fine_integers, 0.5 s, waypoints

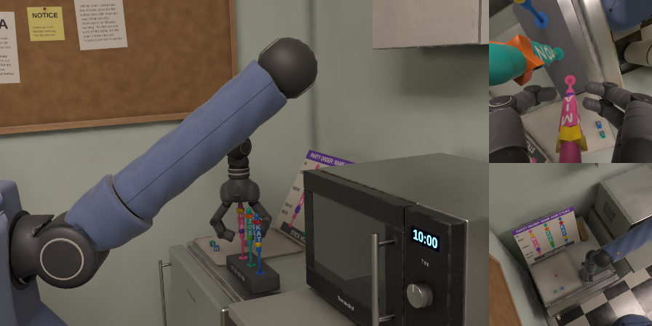R 514 -570 95, 0 0 -100, 12 99 0, 43, tips 0 -33 159, 15 32 160, -15 32 160. Base. Camera -1040 -617 597, 98 2 -18, 1 -100 -5
51448,-57018,9548,1863,31318,29,4250,0,-3336,15864,1517,3155,16003,-1517,3174,15976,0,0,0

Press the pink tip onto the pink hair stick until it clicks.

51480,-57062,16168,1875,31317,21,4254,0,-3327,15866,1517,3193,15994,-1517,3186,15967,7,1,5
